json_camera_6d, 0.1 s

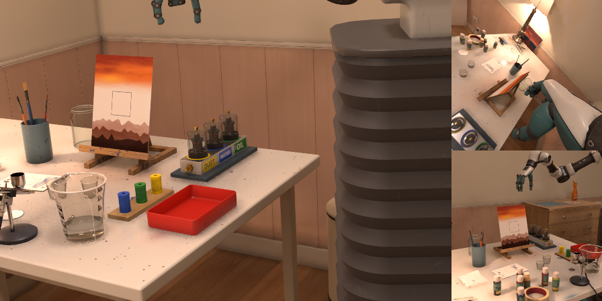R -115 -322 1832, 6 95 31, -96 -3 27, 79, tips 15 -1 124, 23 91 125, 6 95 125, -10 40 66, -22 39 60. Base. Camera 1338, -6 -95 -31
{"arm": {"position": [-0.115, -0.322, 1.832], "rotation": [-0.269, 0.311, -0.912, -0.961, -0.026, 0.275], "gripper": 0.079, "thumb": [0.015, -0.001, 0.124], "index": [0.023, 0.091, 0.125], "middle": [0.006, 0.095, 0.125], "ring": [-0.010, 0.040, 0.066], "little": [-0.022, 0.039, 0.060]}, "base": [0.000, 0.000, 0.000]}

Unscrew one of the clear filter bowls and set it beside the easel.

{"arm": {"position": [-0.106, -0.310, 1.836], "rotation": [-0.432, 0.301, -0.850, -0.900, -0.079, 0.429], "gripper": 0.057, "thumb": [0.015, 0.012, 0.124], "index": [0.023, 0.079, 0.125], "middle": [0.006, 0.083, 0.125], "ring": [-0.010, 0.040, 0.066], "little": [-0.021, 0.039, 0.060]}, "base": [0.000, 0.000, 0.000]}
